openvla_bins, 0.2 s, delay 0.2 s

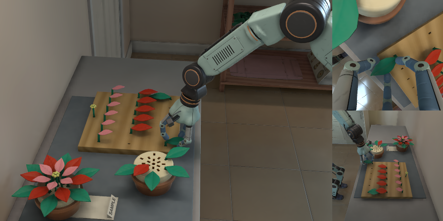R 31 90 1430, -25 77 58, -42 -63 66, 43, tips 0 -30 147, 25 14 146, -27 15 147. Base. Camera 976, 2 -81 -59

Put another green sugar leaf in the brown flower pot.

128 125 126 128 128 128 73 128 128 128 128 128 128 128 128 128 128 128 128
